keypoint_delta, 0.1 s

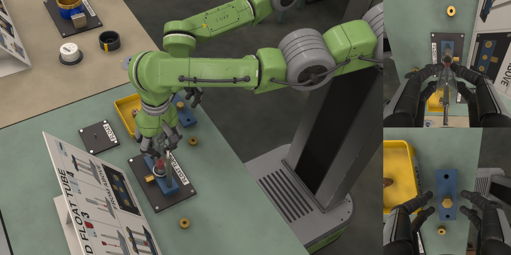R -11 922 799, 1 100 0, 88 -1 48, 54, tips 18 -35 146, 18 35 146, -18 35 147, -18 -35 147. L -60 820 573, 1 100 -1, -88 0 -48, 10, tips 19 12 146, 18 -13 146, -18 -12 147, -18 11 147. Base. Camera 962, 2 79 61, 100 -2 0

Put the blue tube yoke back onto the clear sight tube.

R500514501495499497503500501t500500500i500500500m500500500r500500500 L500512500508500504491500495t500496498i499505498m499503499r500497499 B500500500
